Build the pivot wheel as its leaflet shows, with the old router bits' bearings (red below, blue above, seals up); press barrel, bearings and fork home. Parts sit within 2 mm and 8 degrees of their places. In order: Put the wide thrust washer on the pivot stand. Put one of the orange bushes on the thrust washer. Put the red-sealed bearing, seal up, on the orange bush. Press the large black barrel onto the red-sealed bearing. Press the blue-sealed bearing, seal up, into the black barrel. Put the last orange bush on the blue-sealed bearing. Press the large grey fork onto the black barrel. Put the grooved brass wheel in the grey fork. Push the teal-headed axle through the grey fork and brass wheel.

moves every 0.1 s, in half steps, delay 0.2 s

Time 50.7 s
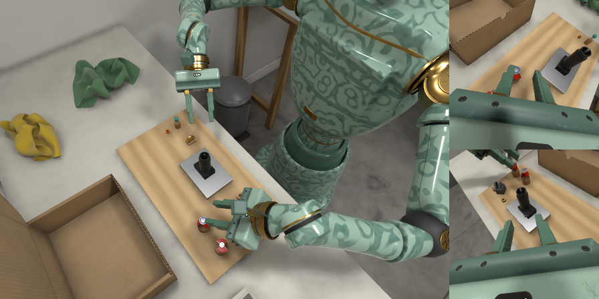C559 R486644357510557419401500488041e481626473 L492651293427563528536500593034e600638283

hold
L498500501
L490510503
L482522507
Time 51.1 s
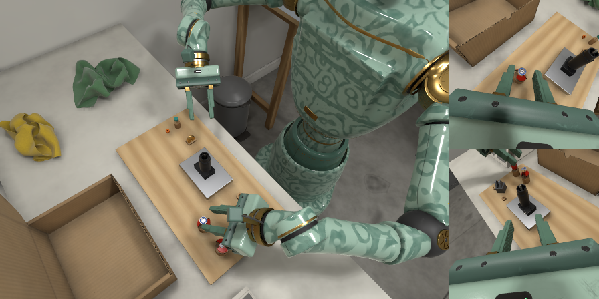C559 R486644358511557419401500487041e481626473 L492651292427563527535500594034e600638283

L481524508
L484520505
L490514503
L495510504
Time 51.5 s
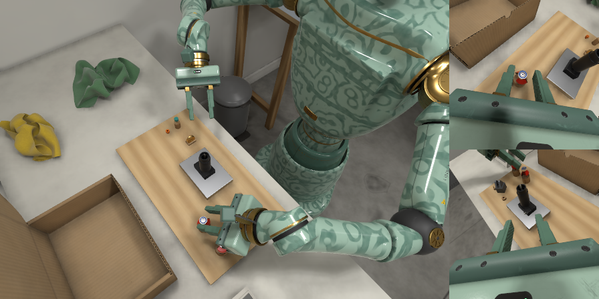C559 R486644358511557419401500487041e481626473 L488655293427563527535500594034e597640285

L498506501
hold
L501500502
L501498502500500500479
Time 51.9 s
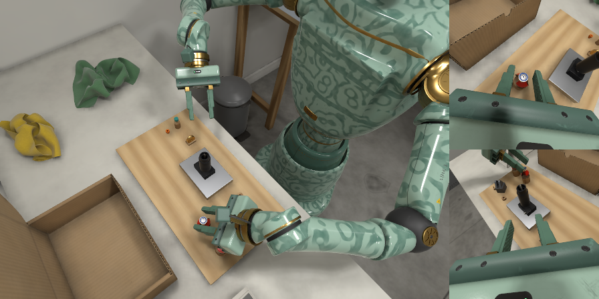C559 R486644358511557419401500487041e481626473 L487657293427563527535500594034e596640286

hold
hold
hold
L501500502500500500495
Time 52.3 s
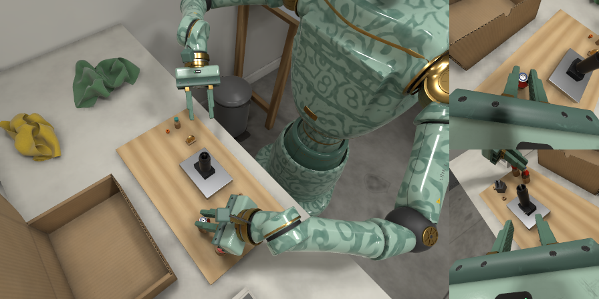C559 R486644358511557419401500487041e481626473 L487657293427563527535500594018e596640286

hold
hold
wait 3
L501482502
L503464510
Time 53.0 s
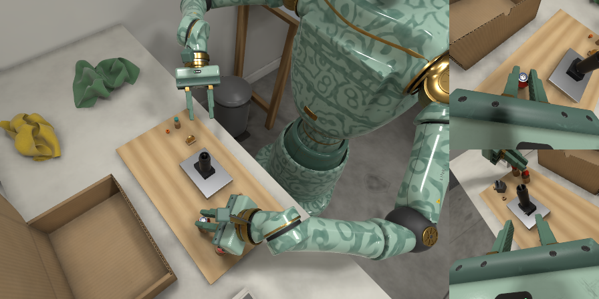C559 R486644358511557419401500487041e481626473 L487658294427563527535500594018e596640286

L509460534
L515466560e503502500
L520466579e501506502
L521466586500500500500e497502503
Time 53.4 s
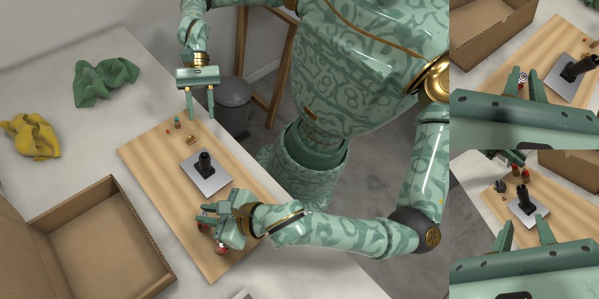C559 R486644358511557419401500487041e481626473 L488651298427563527535500594018e597639285

L522466588
L521464586
L519468577
L515476563
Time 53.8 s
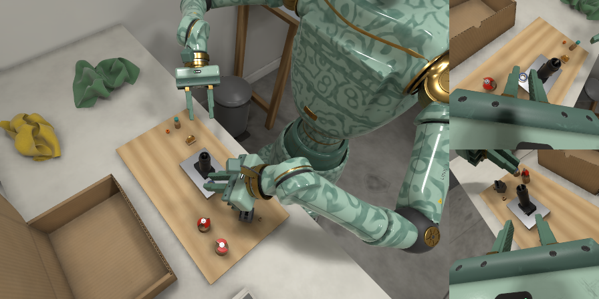C559 R486644358511557419401500487041e481626473 L492644317427563527535500594018e595638285

L509486537
L504494512
hold
hold
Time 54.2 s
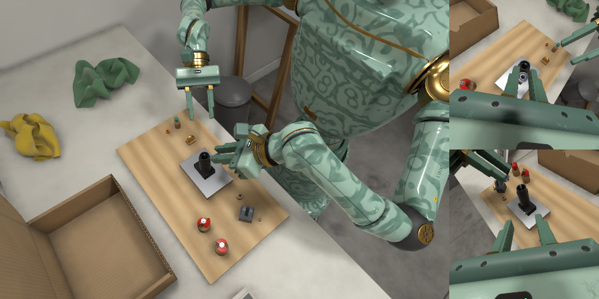C559 R486644358511557419401500487041e481626473 L495640327427563527535500594018e593638286

L483502508
L467504514
L463504515
L470502511
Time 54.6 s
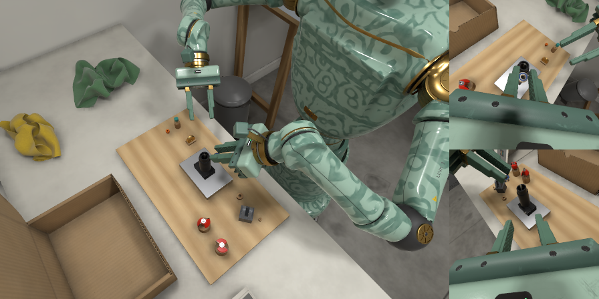C559 R487644358511557419401500487041e481626473 L493640328428563527535500594018e589638287

L482502507
L491504505
L497508503
L500510503
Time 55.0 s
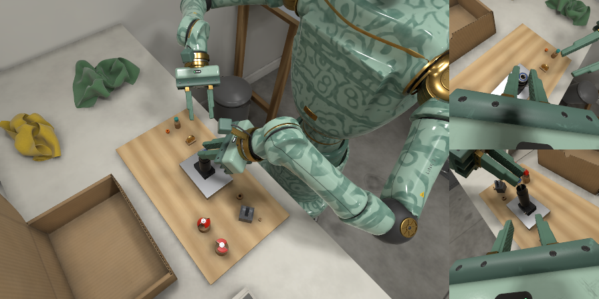C559 R486644358511557419401500487041e481626473 L487641330427563527535500594018e586638290

L501510502
L500510500
L500510500
L500508500
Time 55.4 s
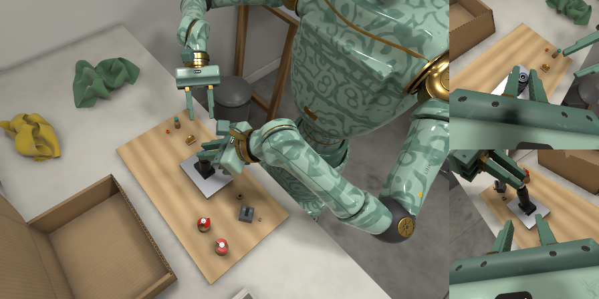C559 R486644358511557419401500487041e481626473 L486643331427563527535500594018e586639290

L503506500
L503502500
hold
hold
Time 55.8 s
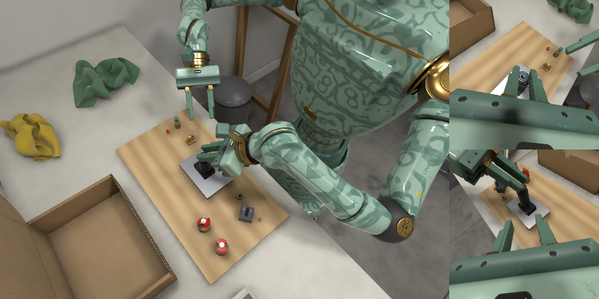C559 R486644358511557419401500487041e481626473 L486645331427563527535500594018e587640290

L500500500500500500512
hold
hold
hold
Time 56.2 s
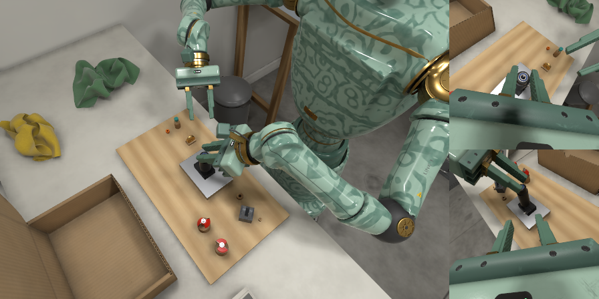C559 R486644358511557419401500487041e481626473 L486645330427563527535500594030e587640290

L501494502
L501490502
L501490502
hold
L500496500
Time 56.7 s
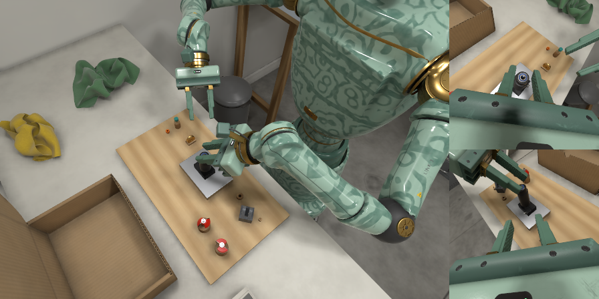C559 R486644358511557419401500487041e481626473 L486644331427563527535500594030e586639290

L500498500500500500481
hold
hold
hold
